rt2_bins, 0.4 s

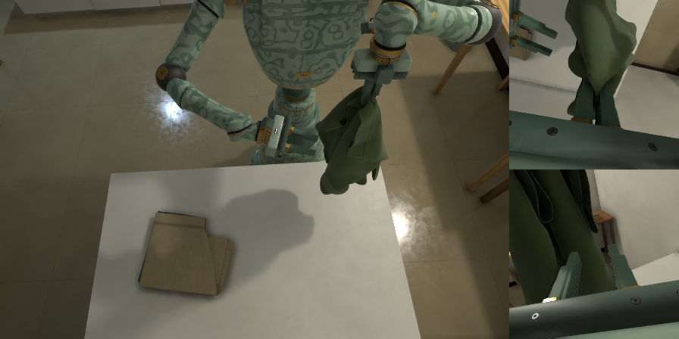R 484 -12 424, 25 96 -12, 97 -25 0, 36. L 455 105 585, 17 -6 -98, 1 100 -6, 5. Base. Camera 965 -146 1246, -45 -3 -89, 2 100 -4

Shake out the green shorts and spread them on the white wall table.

0 136 160 132 130 127 122 179 128 128 128 128 128 128 255 128 128 128
